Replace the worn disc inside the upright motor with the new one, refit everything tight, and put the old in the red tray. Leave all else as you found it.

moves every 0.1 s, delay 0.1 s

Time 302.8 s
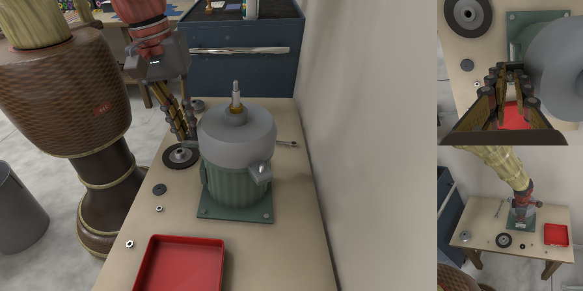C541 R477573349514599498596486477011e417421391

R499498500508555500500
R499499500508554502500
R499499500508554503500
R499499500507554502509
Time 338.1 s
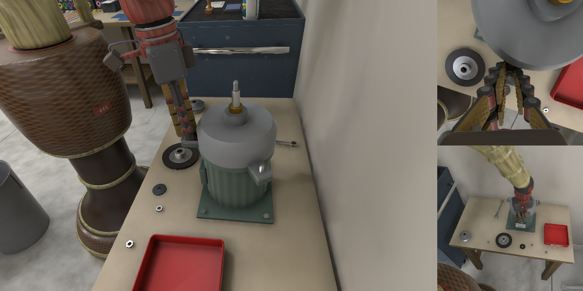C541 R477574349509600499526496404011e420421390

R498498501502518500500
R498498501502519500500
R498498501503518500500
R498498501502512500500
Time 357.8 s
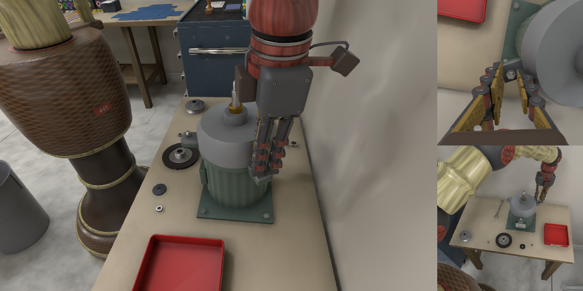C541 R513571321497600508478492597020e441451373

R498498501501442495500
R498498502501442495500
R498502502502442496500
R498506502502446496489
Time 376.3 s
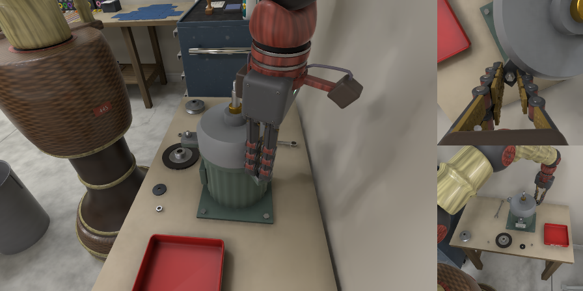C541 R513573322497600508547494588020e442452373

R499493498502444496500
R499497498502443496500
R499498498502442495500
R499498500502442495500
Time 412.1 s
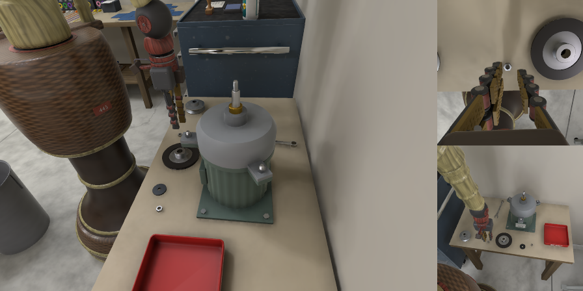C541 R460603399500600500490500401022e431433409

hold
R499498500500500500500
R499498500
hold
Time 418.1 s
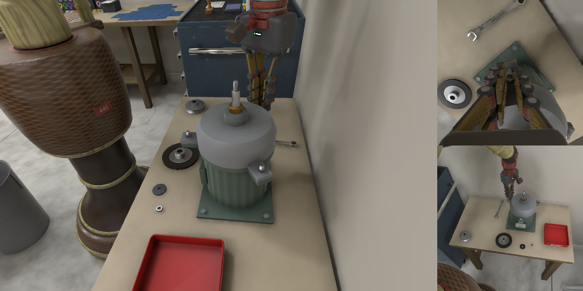C541 R518570366500600500570500429011e442436400

R499506500
R499502499
R499499499
hold
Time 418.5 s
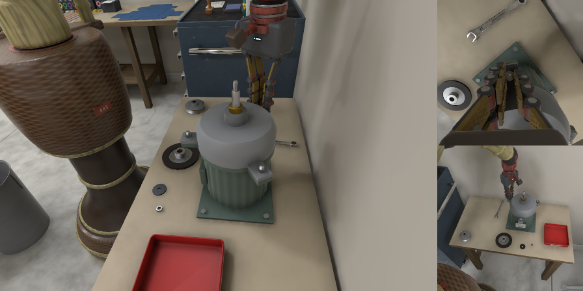C541 R518573366500600500570500429011e442437399

hold
R499499499500522500500
R499499499500544500500
R499499499498554500500
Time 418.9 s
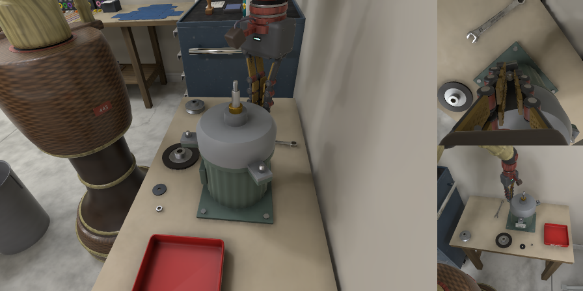C541 R518573366500600500562500422011e443437399

R499499500495554501500
R500499500492552502500
R500499501489549503500
R500499500490550501500
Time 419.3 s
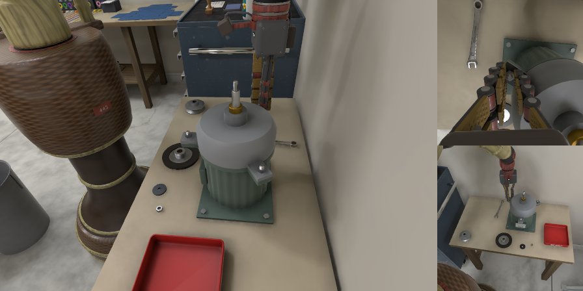C541 R518573366496600495491494401011e444438401

R500499500493552497500
R499499499495554493500
R499499499495554492500
R499499499496554492500
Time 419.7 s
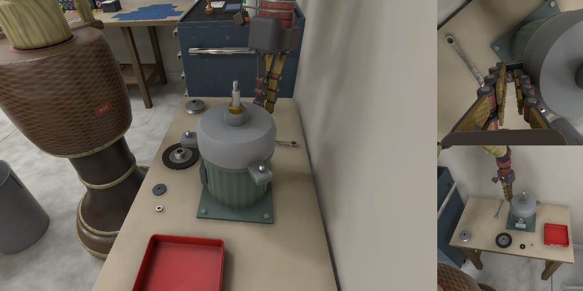C541 R518573366490599489427485433011e446440403

R499499499499554492500
R499499498500554491500
R499499498499554492509
R500499498498539495500
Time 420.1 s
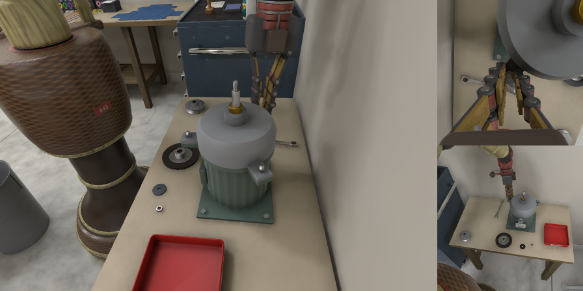C541 R518573366493599493400493504011e445439402

R500499499499518498500
hold
hold
hold
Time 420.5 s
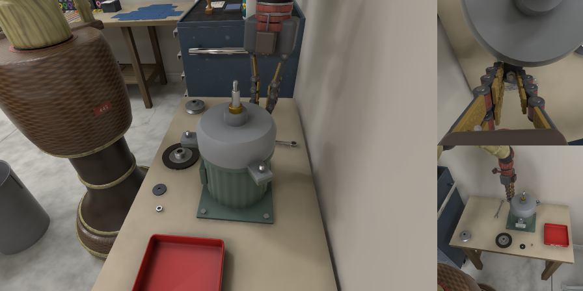C541 R519573366494600494408497538021e445440402

hold
R498495500501484501500
R499492500502461502500
R499492501502447503500
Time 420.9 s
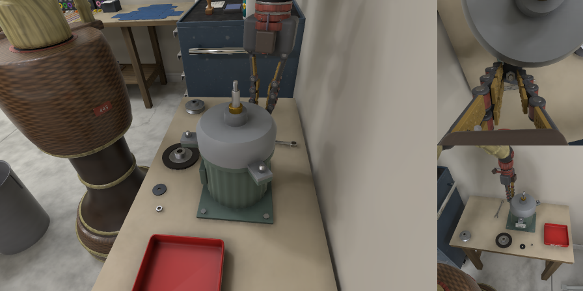C541 R519573366495600494405497531020e444439402

R499495502502443504500
R499498502503442504500
R500499500503442504500
R498498499503442504500
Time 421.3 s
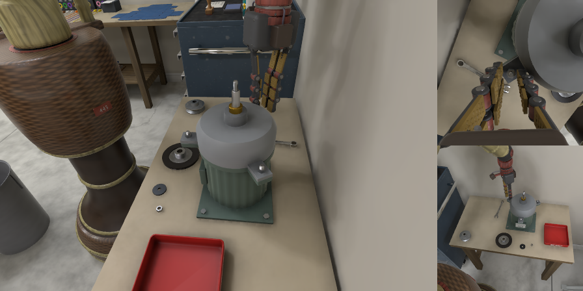C541 R519571367495600493412493453020e444438402

R497498498502442504500
R497501498502442504500
R498505499502443504489
R498505499502459503500
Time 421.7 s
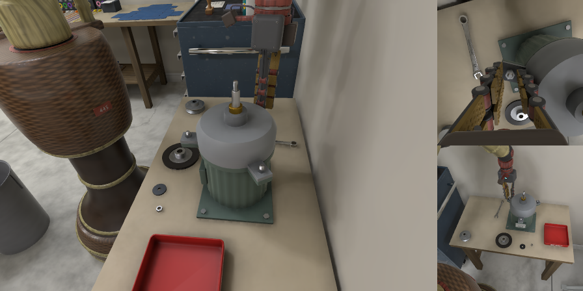C541 R519571366495600493476492403020e444438402

R499501499501481501500
hold
hold
hold
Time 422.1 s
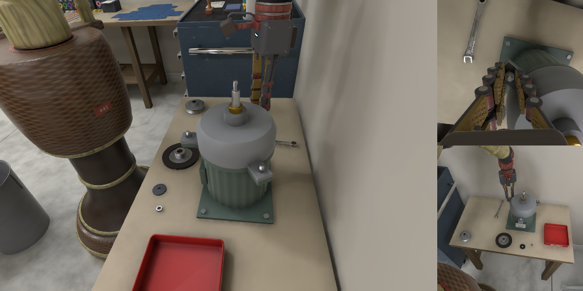C541 R518573366495600493514494401013e444438402

hold
R499497500500500500496
R499497500500501500500
R499497500497515500500
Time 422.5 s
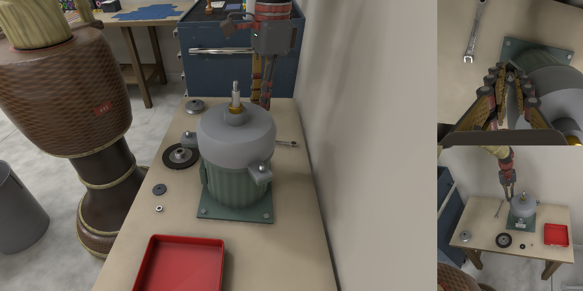C541 R518573366495600493513494401012e444439402

R499497500493535500500
R499497500492550498500
R499497500493555495500
R499498500495557493500
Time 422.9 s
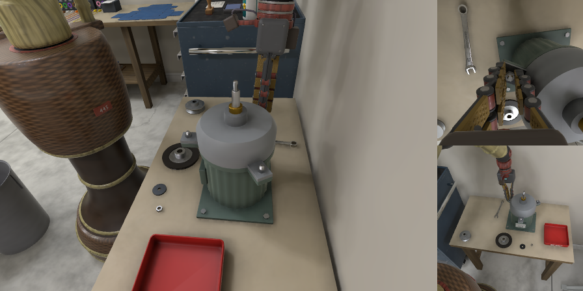C541 R519573366491599489471487405012e446440403

R499498500495557493500
R499498499496558493500
R499498499498558492500
R499498499499557491500
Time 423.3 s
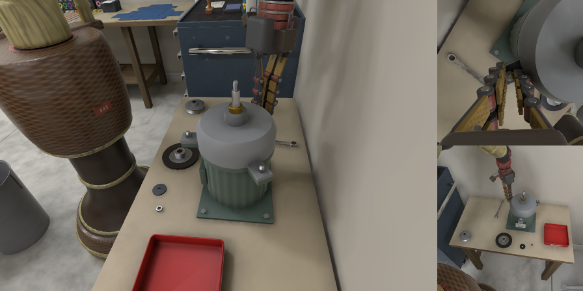C541 R518573366491599489410487458011e446440403

R499498499499557492500
R499498499499545494509
R499498499499524497500
hold
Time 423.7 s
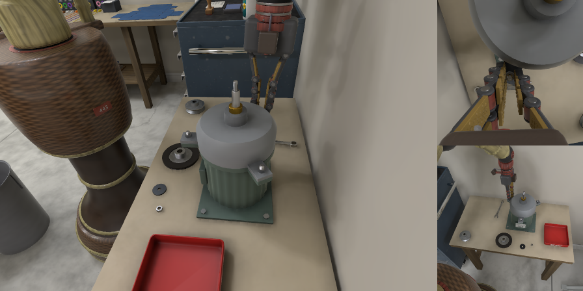C541 R518573366494600494406496533011e444440402

hold
hold
hold
R498496500500487500500
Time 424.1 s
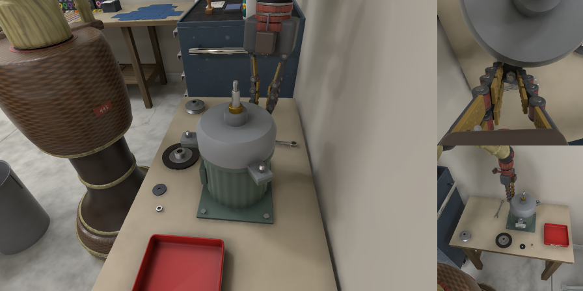C541 R519573366494600494408497539021e444439402

R499492500501464502500
R499491501502446504500
R500494502503440504500
R500498502503440504500
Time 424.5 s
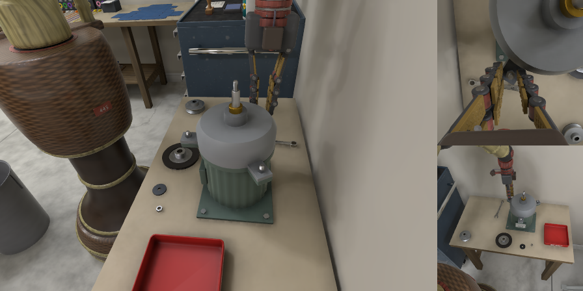C541 R519571366495600493400495496021e443438402

R499499500503440504500
R498499500503440505500
R498499500503440505500
R498498499503440504500
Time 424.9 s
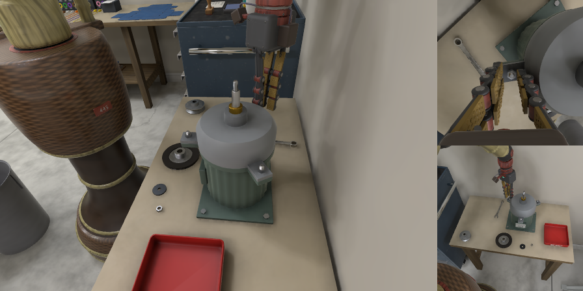C541 R519571367495600493439492421020e444438402

R498498498503440504500
R497500498503440504500
R498504499503439504500
R498505499502452503489
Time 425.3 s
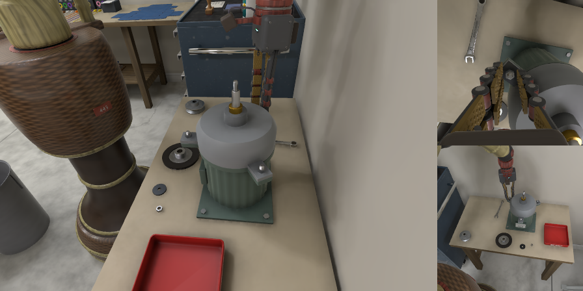C541 R519571366495600493522495403021e444438402

R499502499501476501500
hold
hold
R498498500500500500500
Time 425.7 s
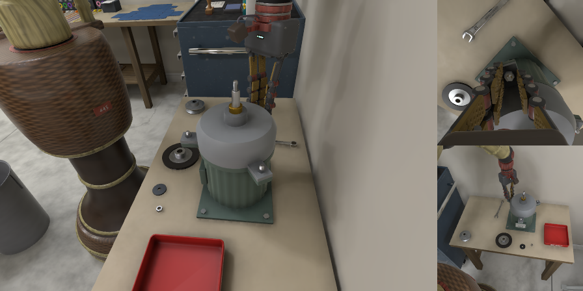C541 R519573366495600494561498421019e444439402

hold
R498498500499513499500
R499498500496536498497
R499498501494553498497
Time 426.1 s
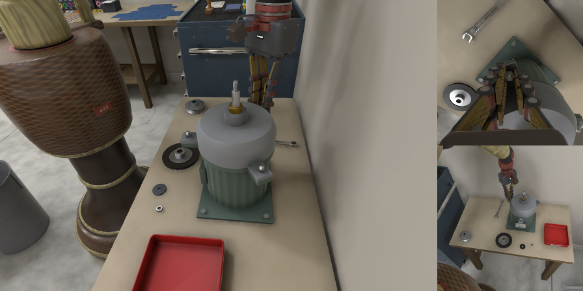C541 R519573366495600493556497417012e444439402

R499498501493558497497
R499498501493558496497
R499498500494559494505
R499498500495559493500
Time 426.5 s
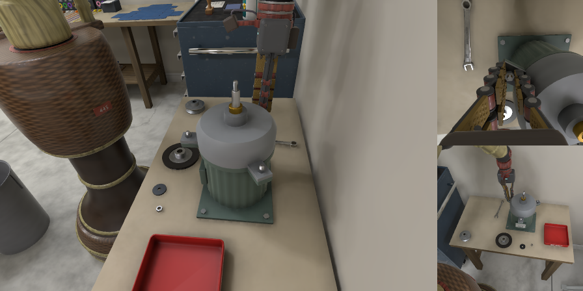C541 R519573366491599489480487403012e446440403

R499498500495560492500
R499498500495560492500
R499498500497560492500
R499498499499560491500
